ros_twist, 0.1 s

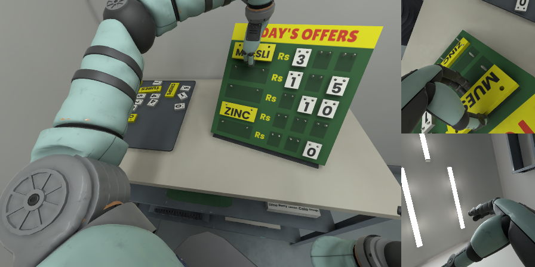R 289 -113 315, 15 44 89, 5 -90 44, 81, tips 13 -10 103, 18 89 104, 3 90 105. L 635 264 261, 74 16 -65, 63 14 76, 43, tips 13 -11 104, 18 -66 105, 3 -66 105. Base. Head 39 42. Camera 141 53 482, 46 47 -75, 62 -78 -10

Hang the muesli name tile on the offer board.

right_twist: {linear: {x: 0.000, y: 0.000, z: 0.000}, angular: {x: 0.00, y: 0.00, z: 0.00}}
right_gripper: {position: 0.081}
right_thumb: {thumb_x: 0.000, thumb_y: 0.000, thumb_z: 0.000}
right_index: {index_x: 0.000, index_y: 0.000, index_z: 0.000}
right_middle: {middle_x: 0.000, middle_y: 0.000, middle_z: 0.000}
left_twist: {linear: {x: 0.018, y: 0.000, z: -0.013}, angular: {x: 0.00, y: 0.00, z: 0.00}}
left_gripper: {position: 0.028}
left_thumb: {thumb_x: 0.000, thumb_y: 0.000, thumb_z: 0.000}
left_index: {index_x: 0.000, index_y: 0.000, index_z: 0.000}
left_middle: {middle_x: 0.000, middle_y: 0.000, middle_z: 0.000}
cmd_vel: {linear: {x: 0.000, y: 0.000}, angular: {z: 0.00}}
head: {pan: 0.00, tilt: 0.00}
